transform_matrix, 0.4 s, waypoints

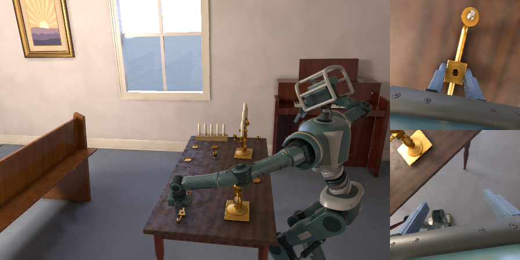R 308 -397 281, 41 0 -91, 1 -100 0, 110. L 479 599 16, 12 -23 -97, -87 -49 1, 34. Base. Camera -429 1533 930, 61 -71 -34, -76 -64 -3
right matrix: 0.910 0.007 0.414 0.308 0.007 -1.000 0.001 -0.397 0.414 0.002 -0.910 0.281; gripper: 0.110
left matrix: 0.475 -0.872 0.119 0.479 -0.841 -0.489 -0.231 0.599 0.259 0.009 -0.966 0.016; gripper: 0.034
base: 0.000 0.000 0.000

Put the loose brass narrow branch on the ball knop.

right matrix: 0.910 0.007 0.415 0.308 0.007 -1.000 0.001 -0.397 0.414 0.002 -0.910 0.281
left matrix: 0.475 -0.872 0.120 0.478 -0.841 -0.490 -0.230 0.599 0.259 0.009 -0.966 0.027; gripper: 0.000
